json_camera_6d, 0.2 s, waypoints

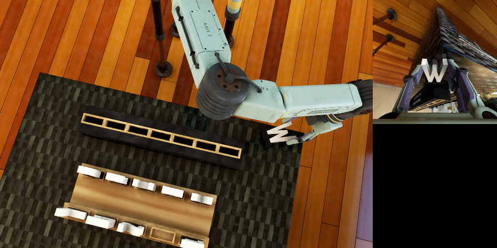R 315 18 1012, -44 33 83, 26 94 -23, 53. Base. Camera 1745, 1 -24 -97
{"arm": {"position": [0.315, 0.018, 1.012], "rotation": [0.858, -0.117, 0.501, 0.263, 0.937, -0.231], "gripper": 0.053}, "base": [0.000, 0.000, 0.000]}

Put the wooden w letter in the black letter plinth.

{"arm": {"position": [0.315, 0.016, 1.003], "rotation": [0.866, -0.146, 0.478, 0.276, 0.937, -0.213], "gripper": 0.044}, "base": [0.000, 0.000, 0.000]}
